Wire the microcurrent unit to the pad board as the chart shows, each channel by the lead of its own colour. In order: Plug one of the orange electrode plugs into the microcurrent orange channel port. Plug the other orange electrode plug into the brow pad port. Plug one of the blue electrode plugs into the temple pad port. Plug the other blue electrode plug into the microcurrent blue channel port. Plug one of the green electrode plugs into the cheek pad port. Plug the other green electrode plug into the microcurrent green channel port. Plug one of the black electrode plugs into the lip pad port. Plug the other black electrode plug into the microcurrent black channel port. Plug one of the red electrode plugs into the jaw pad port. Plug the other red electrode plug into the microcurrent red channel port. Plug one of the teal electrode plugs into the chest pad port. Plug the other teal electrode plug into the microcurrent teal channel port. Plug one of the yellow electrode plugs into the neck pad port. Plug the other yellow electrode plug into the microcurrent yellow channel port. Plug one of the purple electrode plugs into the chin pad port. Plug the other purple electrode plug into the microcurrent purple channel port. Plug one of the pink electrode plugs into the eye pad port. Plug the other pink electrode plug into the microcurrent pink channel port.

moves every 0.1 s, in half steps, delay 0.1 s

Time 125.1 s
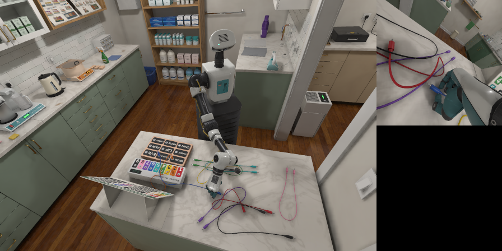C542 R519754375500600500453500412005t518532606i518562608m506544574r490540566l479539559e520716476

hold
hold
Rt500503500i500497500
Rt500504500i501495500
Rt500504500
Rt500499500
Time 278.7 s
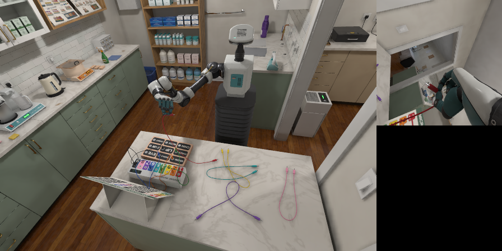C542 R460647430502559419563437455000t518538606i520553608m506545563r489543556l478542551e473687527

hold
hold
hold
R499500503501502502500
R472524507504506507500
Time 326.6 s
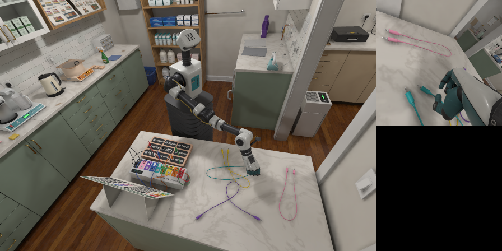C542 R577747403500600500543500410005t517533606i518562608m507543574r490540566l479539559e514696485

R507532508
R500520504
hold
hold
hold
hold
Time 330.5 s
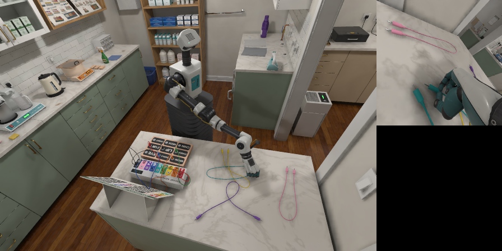C542 R578753403500600500543500410000t517538605i519553607m507544563r490541557l478541551e514696485

R498392501501494502500t502512494m500501500r499501499
R497376499502490504500
R499372498505486504500
R499372498504482503500
R498374501503478501500t502509496i502492495
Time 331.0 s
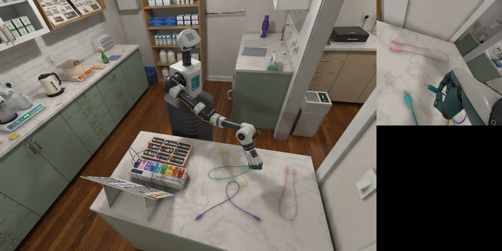C542 R578724402498600502551503414000t517538606i519553608m507545563r490542556l478542551e516690483

R497374506503476496500t501505497i501495497m500499502r500500501l500499501
R497374511503474496500t501504498i500496498m500499504r500500503l501499502
R498374513502472495500m499499504r500499504l501499503
R499374514498470492500
R500376516497468490500m500500503r500499502l500499502
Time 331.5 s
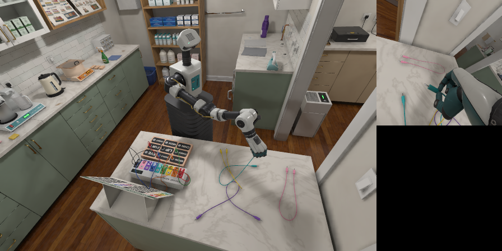C542 R577698403500600503567502426000t517537606i519553608m506544567r490541560l479541554e516679478

R498376517494466489500
R497376520493464488500r500500501
R495376521492462486500l501500501
R494380522490462485500
R495382523487464484500
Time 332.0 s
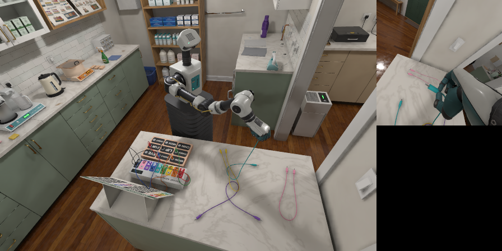C542 R577670407510599499585491448000t517537606i519553608m507544569r490541561l479540556e514667473

R495388523486464483500
R493390524486464483500
R491392525486466483500
R489394526483468482500
R490396528482468480500
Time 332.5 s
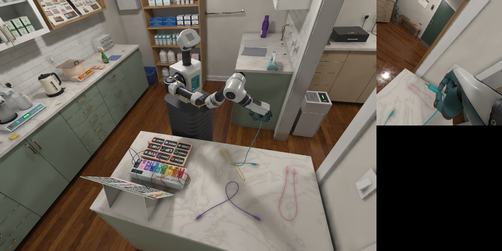C542 R576641412527596491594472480000t517537606i519553608m507544569r490541562l479540556e511655469

R487398530482468480500
R485398531481468478500
R483398532480468477500
R482400533480470477500
R480400534480472477500
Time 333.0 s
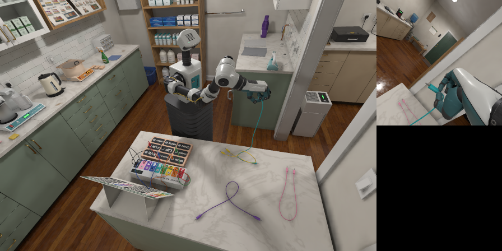C542 R573617418546587486589455510000t517537606i519553608m507544569r490541562l479540556e506645467

R478402535480472477500
R476402539479472475500
R472404541481472474500
R470402541480474472500
R469404542480476472500t501506498i501495497
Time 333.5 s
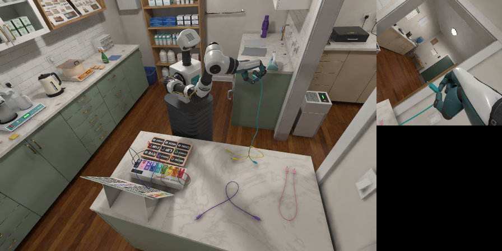C542 R568597425564575485575443535000t518537606i519553608m507544569r490541562l479540556e500635465

R465404544482476471500
R460404547482476471500t501507497i502493496m500500499r500500499l500500499
R459408546484476470500
R464426538486482475500t501508496i501492495m500500498r500501498l500501498
R476448527491488484500
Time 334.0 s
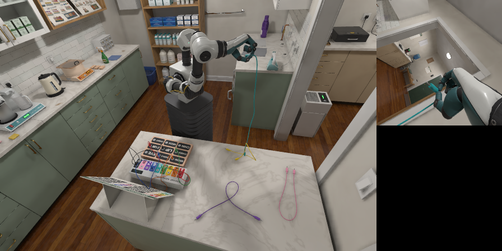C542 R559573436584554490549434557000t518538606i520553608m507544568r490541560l478540555e493627464

R488472516495494491500t501509495i501491494m500500498r500501498
hold
R501498506t501511494i502490494m500500498r500500498l500500499
hold
Rt501512493i502489493m500501498l500501499
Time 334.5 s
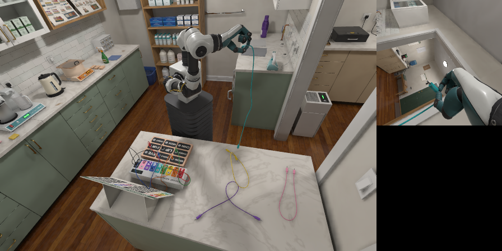C542 R558569437586550491545434560000t518538607i520553609m507544565r490542558l478541553e492626464

Rt502513493i502488492r500501499l500501499
hold
B502502493
B507505479
B513509461
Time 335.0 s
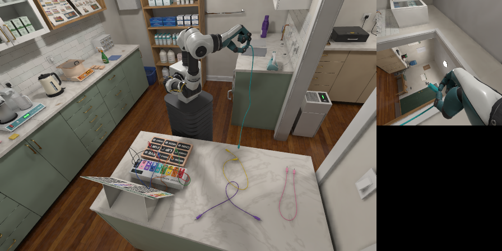C542 R556569437586550490546434559000t518539606i519553608m507545564r490543557l478542552e491626464

B517513446
Rt502513492i503487491m500500499r500500499l500500499 B521516436
B523517431
B522516432
B519514438
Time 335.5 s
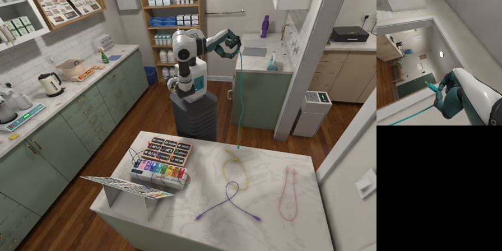C542 R541569422582551473557434549000t518539606i519553608m507545563r490543556l478542551e482626462

B516512449
B511508466
B506504483
B503503488
B505508478
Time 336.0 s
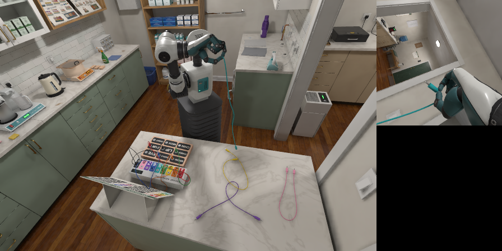C542 R528569414577551462563434541000t518539606i519553608m507545563r490543556l478542551e476626462

B508514460
B512519445
B515522435
B516524432
B515523433
